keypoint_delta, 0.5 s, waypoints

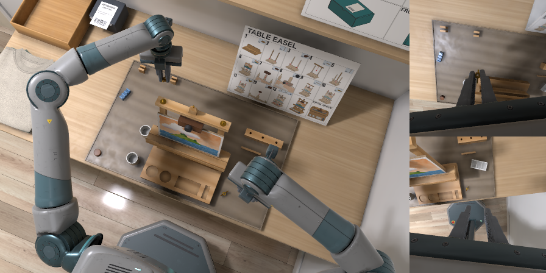R 122 1089 151, 0 100 0, 80 0 -60, 34. L -140 1212 565, -3 100 -9, 100 2 -9, 12. Camera 1455, 0 96 28, 100 0 0

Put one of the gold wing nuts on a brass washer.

R500500499501500502501500501 L514372420479497488505495472
